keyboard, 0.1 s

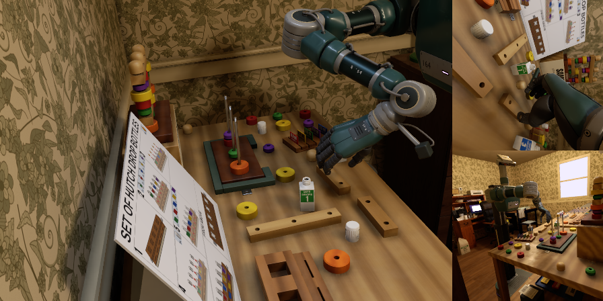R 213 503 856, -14 85 51, -97 0 -26, 47, tips 15 16 125, 21 78 125, 4 78 125, -12 79 122, -27 81 109. Base. Camera 572, -5 45 89, 100 10 0

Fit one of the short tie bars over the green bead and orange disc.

> d2 f3 s3 x1
